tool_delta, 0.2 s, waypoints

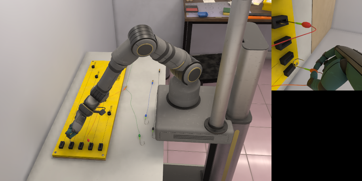R -320 835 771, -75 65 10, -10 3 -99, 0, tips 15 29 90, 17 46 92, 5 37 55. Base. Camera 935, -3 63 78, 100 4 0

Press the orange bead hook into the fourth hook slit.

R502500502500499500500t500504499i500497498m500500500 B500500500
